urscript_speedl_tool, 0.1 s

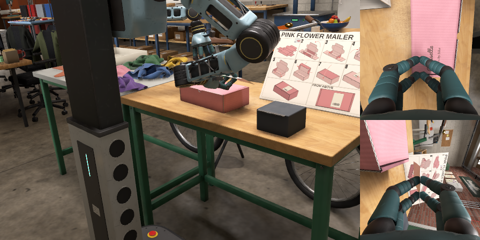R 162 312 1258, 76 21 61, 16 -98 13, 0, tips 18 -5 130, 19 6 131, -19 5 131, -19 -6 130. L 92 311 1522, 17 96 -22, -78 0 -63, 0, tips 19 5 131, 19 -8 130, -19 -7 130, -19 7 130. Base. Camera 1282, -3 35 94, 100 7 0

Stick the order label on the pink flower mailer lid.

speedl(in_tool([0.243, 0.009, 0.082, 0.11, -0.04, 0.00]), a=5) # right
rq_move(255) # right
set_thumb([0.000, -0.007, 0.009]) # right
set_index([0.000, 0.000, 0.000]) # right
set_middle([0.000, 0.000, 0.000]) # right
set_ring([0.000, 0.000, 0.000]) # right
speedl(in_tool([0.000, 0.000, 0.000, 0.00, 0.00, 0.00]), a=5) # left
rq_move(255) # left
set_thumb([0.000, 0.000, 0.000]) # left
set_index([0.000, 0.000, 0.000]) # left
set_middle([0.000, 0.000, 0.000]) # left
set_ring([0.000, 0.000, 0.000]) # left
set_base([0.000, 0.000, 0.00])
